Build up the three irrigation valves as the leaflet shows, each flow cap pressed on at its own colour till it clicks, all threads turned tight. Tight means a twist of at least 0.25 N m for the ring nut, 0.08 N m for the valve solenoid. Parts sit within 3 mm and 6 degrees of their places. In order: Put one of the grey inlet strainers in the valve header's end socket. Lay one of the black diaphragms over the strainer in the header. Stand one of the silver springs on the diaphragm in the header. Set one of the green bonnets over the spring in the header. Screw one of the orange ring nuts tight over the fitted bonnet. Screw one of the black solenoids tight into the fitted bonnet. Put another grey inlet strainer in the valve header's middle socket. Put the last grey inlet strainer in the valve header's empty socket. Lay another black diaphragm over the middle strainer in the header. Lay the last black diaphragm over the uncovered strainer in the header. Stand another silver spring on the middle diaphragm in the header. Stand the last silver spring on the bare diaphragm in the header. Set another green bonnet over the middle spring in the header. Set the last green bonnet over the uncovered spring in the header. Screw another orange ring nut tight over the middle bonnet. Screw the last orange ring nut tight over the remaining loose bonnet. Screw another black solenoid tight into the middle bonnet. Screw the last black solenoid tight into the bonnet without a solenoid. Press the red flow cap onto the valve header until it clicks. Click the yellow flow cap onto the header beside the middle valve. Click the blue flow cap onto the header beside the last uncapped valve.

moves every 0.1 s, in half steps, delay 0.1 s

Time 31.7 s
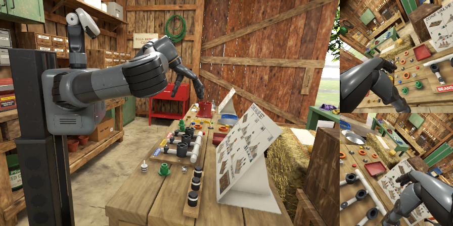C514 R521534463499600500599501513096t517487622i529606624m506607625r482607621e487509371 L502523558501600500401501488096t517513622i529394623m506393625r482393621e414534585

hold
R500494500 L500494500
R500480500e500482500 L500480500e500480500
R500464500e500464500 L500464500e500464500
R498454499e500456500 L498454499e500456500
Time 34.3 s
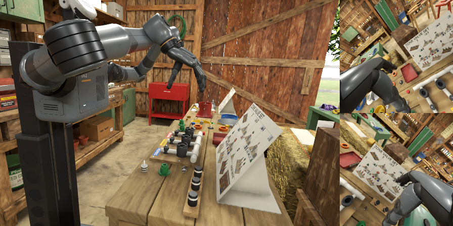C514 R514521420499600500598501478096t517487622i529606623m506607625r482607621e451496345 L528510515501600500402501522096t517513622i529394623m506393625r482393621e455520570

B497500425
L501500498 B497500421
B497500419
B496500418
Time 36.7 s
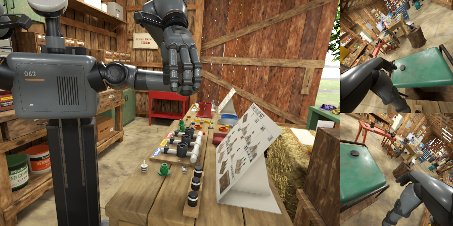C514 R412521335500600501525501403096t517487622i529606623m506607625r482607621e316496357 L503510366500600499476501597096t517513622i529394623m506393625r482393621e519521456

B488500501
R499498504 B479500500
B471500500
B462500500
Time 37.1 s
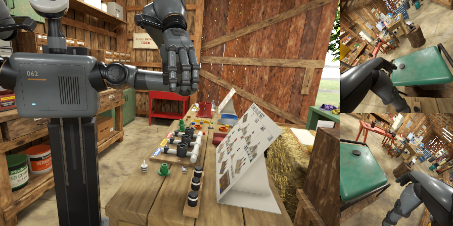C514 R411522343500600501525501403096t517487622i529606623m506607625r482607621e315496365 L502511374500600500475500597096t517513622i529394623m506393625r482393621e517521465

B454500499
L499498504 B448500499
B443500499
B439500500
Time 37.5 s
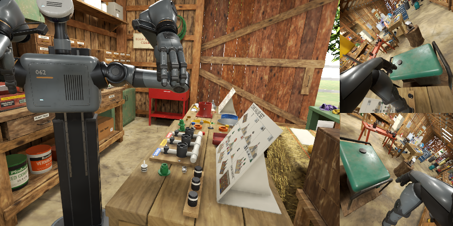C514 R405521365500600501525501403096t517487622i529606623m506607625r482607621e309496387 L496511396500600499475501597096t517513622i529394623m506393625r482393621e511521486

B435500500
B432500500
B432500500
B432500501
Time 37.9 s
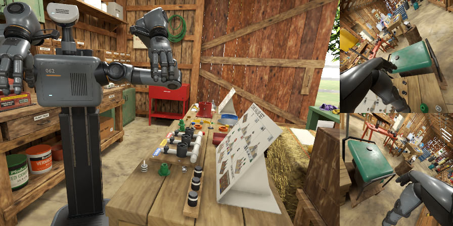C514 R397521394500600501525501403096t517487622i529606623m506607625r482607621e301496416 L488510425500600499475501597096t517513622i529394623m506393625r482393621e504521515

B434500501
B437500500
B441500500
B446500500
